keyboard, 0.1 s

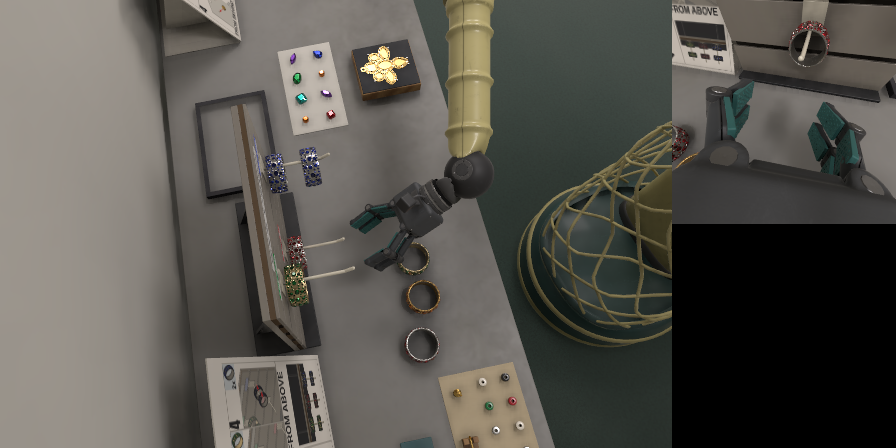R 21 970 305, -77 50 -39, -29 27 92, 82. Base. Camera 1063, -4 94 34, 100 4 0

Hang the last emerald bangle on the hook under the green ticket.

> d6 r1 i3 q2 l2
